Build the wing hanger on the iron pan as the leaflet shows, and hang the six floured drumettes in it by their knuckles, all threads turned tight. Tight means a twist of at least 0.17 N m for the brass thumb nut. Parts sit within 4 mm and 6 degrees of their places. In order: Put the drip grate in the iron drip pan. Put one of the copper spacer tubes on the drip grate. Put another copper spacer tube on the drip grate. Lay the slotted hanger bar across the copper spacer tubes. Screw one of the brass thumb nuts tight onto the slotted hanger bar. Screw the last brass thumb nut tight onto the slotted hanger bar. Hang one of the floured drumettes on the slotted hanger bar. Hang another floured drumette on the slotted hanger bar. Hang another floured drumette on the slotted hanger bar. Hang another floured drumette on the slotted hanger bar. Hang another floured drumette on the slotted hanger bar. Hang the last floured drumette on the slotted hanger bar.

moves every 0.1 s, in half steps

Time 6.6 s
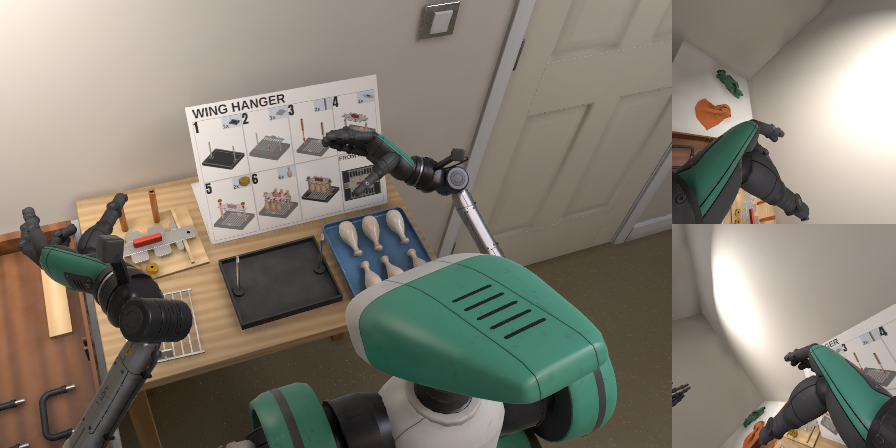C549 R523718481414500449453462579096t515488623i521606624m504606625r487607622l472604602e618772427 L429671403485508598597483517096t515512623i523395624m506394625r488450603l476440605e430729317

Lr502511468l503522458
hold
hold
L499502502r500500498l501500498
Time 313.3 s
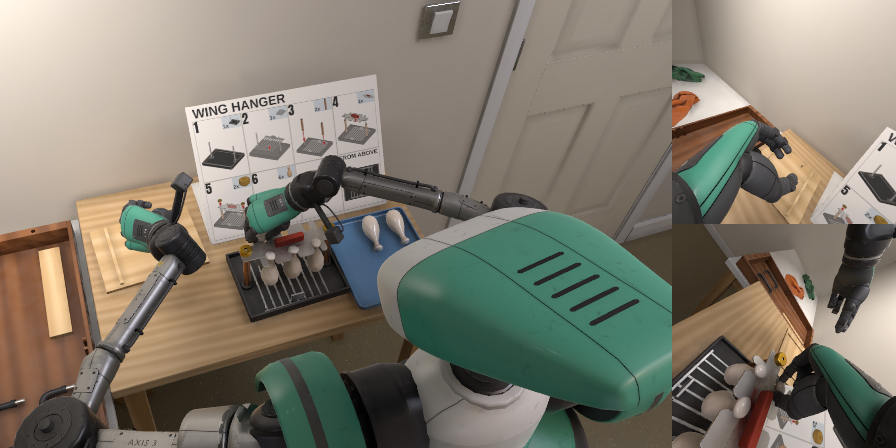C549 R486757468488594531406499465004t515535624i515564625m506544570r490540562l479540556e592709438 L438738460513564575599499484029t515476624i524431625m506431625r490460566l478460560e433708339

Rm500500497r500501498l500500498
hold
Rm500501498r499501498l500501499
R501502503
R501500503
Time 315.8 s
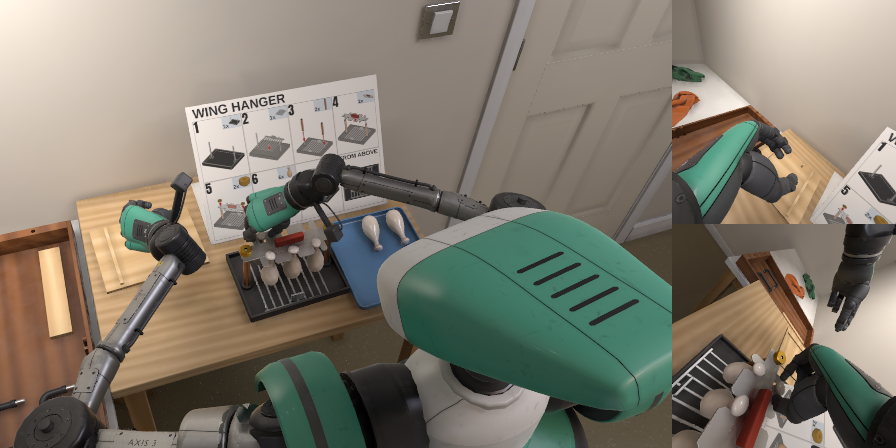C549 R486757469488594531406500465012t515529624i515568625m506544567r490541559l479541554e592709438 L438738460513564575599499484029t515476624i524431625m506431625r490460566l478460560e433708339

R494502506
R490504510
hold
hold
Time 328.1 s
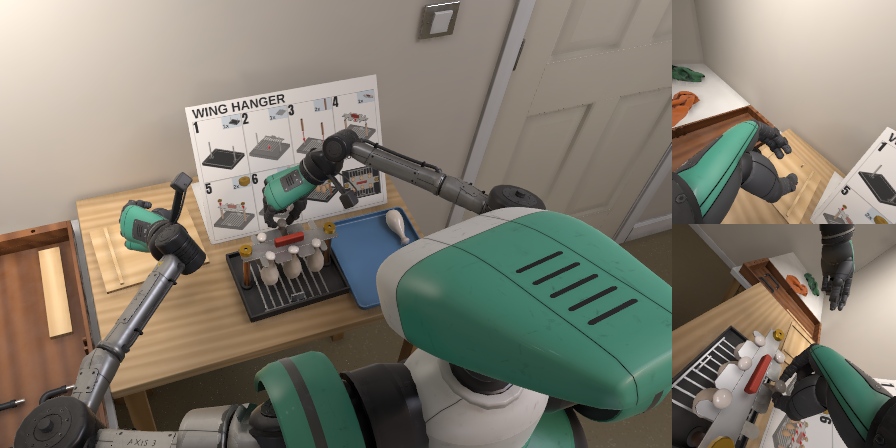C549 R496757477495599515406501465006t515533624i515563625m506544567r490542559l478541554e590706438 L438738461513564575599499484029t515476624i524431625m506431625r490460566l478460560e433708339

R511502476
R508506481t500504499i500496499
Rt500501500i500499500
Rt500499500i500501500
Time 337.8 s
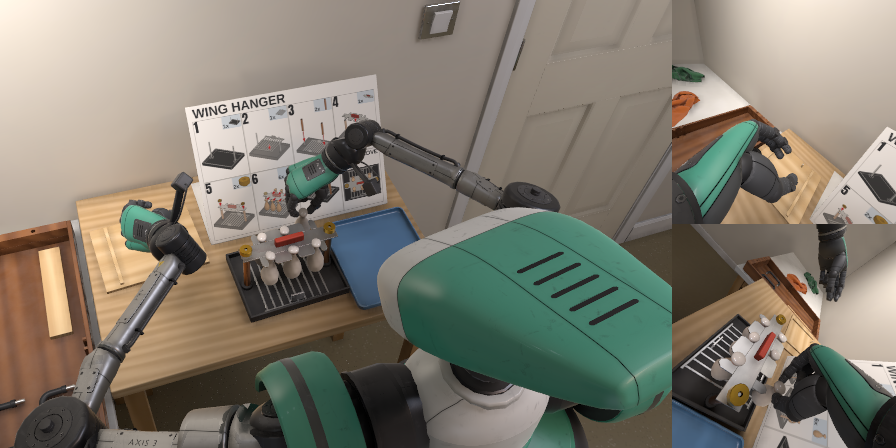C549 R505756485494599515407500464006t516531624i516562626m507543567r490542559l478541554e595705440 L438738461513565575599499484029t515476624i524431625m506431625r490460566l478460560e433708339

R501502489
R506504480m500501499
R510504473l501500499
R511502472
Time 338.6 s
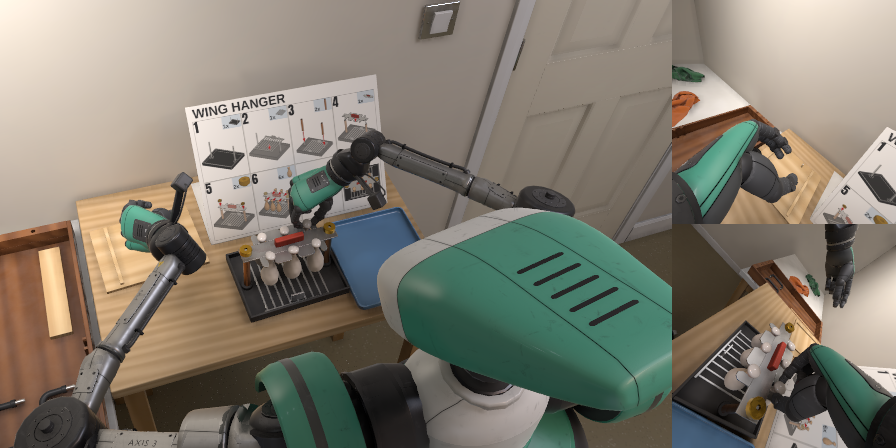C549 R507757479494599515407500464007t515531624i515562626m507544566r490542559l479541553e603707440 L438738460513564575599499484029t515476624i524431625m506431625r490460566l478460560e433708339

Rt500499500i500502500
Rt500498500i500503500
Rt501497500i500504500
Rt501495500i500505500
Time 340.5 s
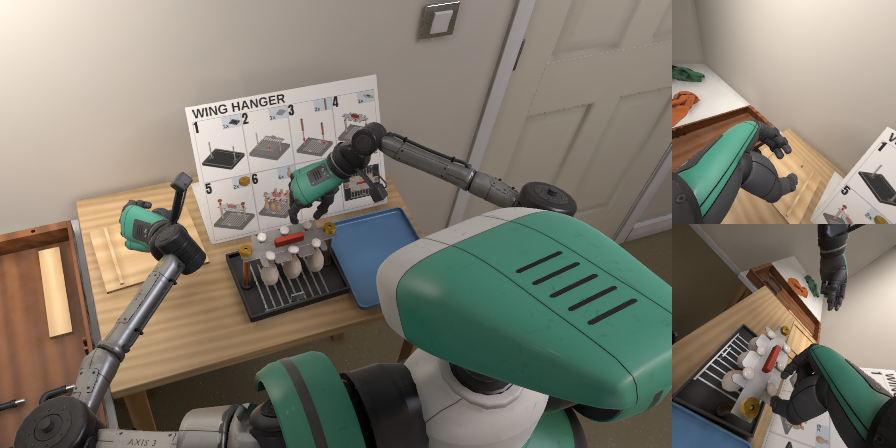C549 R508751479494599515407500465016t516526624i515571626m507544566r490542559l479541554e603705441 L438738461513565575599499484029t515476624i524431625m506431625r490460566l478460560e433708339

R500398500i500497499m500500505r500498504e501450510
R500394500t499499500m499499505l500498503e497448510
R500394500r500500502l500500502
R500400500i500499500m500499503r500500502
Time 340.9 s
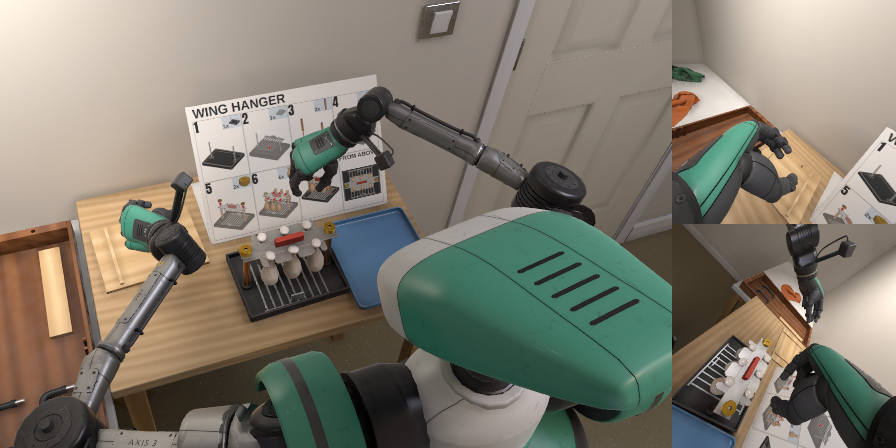C549 R508730478494599515406500465015t515526624i515569626m506544572r490540563l479538557e603695443 L438738460513564575599499484029t515476624i524431625m506431625r490460566l478460560e433708339

R500416500m500500502r500500502l500500501
R500436500l500500502
R500464500r500500501
hold
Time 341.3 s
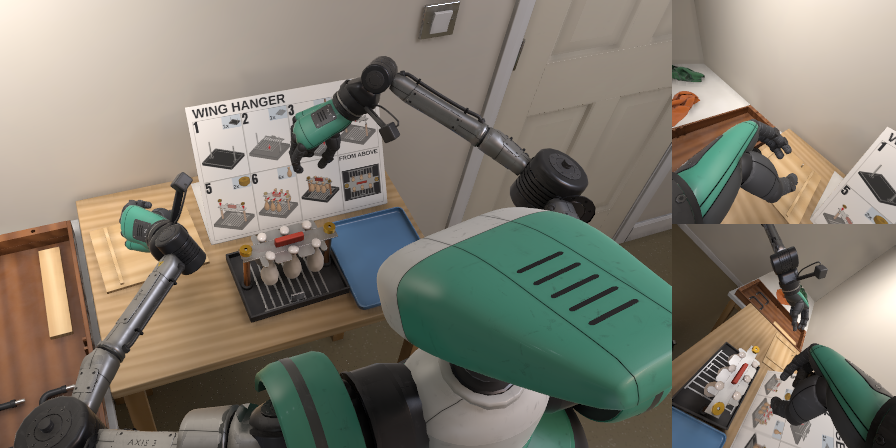C549 R508717478494599515407500464015t515525624i515568626m506543574r490540565l478539559e601689443 L438738460513564575599499484029t515476624i524431625m506431625r490460566l478460560e433708339

hold
hold
hold
hold
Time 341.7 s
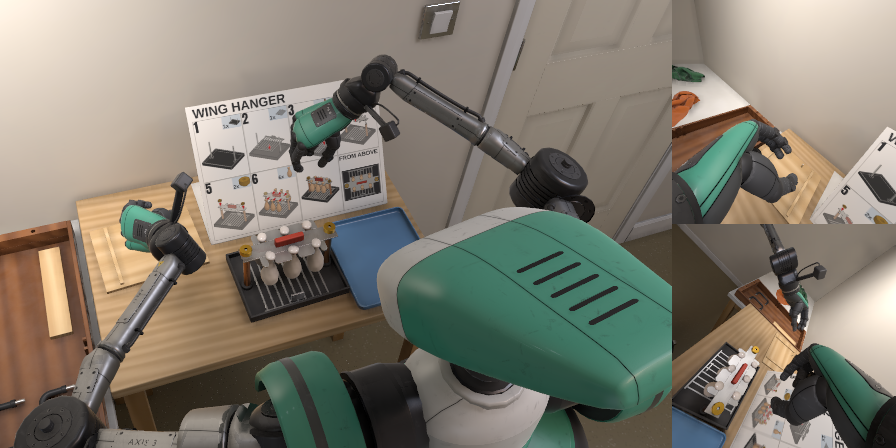C549 R508717478494599515407500464015t515525624i515568626m506543574r490540566l478539560e601689443 L438738461513565575599499484029t515476624i524431625m506431625r490460566l478460560e433708339

hold
hold
hold
hold
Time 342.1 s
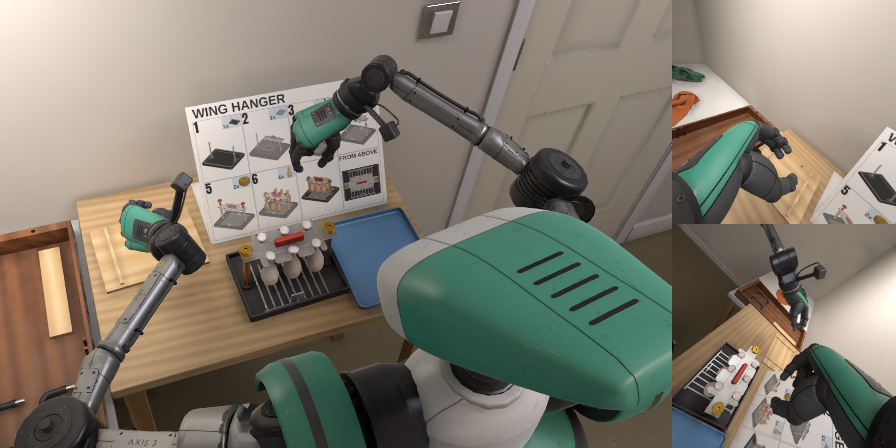C549 R508717478494599515407500464015t515525624i515568626m506543574r490540566l478539560e601689443 L438738460513564575599499484029t515476624i524431625m506431625r490460566l478460560e433708339

done
